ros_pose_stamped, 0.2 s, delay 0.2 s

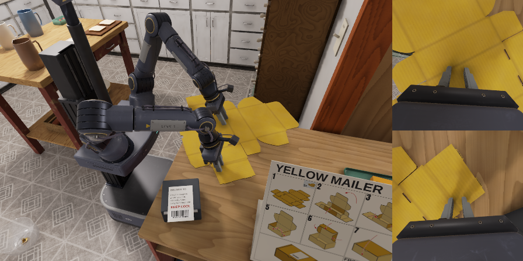R 574 -202 17, 26 0 -97, -1 -100 0, 20. L 541 55 18, 42 -1 -91, -1 -100 0, 30. Base. Camera 668 -711 710, -23 68 -70, 96 28 -5
right_pose: {position: {x: 0.5744, y: -0.2023, z: 0.0171}, orientation: {x: -0.992, y: 0.006, z: -0.129, w: 0.000}}
right_gripper: {position: 0.0201}
left_pose: {position: {x: 0.5412, y: 0.0553, z: 0.0179}, orientation: {x: 0.976, y: -0.006, z: 0.217, w: 0.002}}
left_gripper: {position: 0.0298}
base: {forward: 0.0000, left: 0.0000, turn_left: 0.000}

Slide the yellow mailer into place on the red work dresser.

right_pose: {position: {x: 0.5806, y: -0.1981, z: 0.0262}, orientation: {x: -0.990, y: -0.021, z: -0.140, w: 0.005}}
left_pose: {position: {x: 0.5426, y: 0.0561, z: 0.0137}, orientation: {x: 0.976, y: -0.005, z: 0.217, w: 0.002}}
left_gripper: {position: 0.0299}
base: {forward: 0.0000, left: 0.0001, turn_left: 0.000}
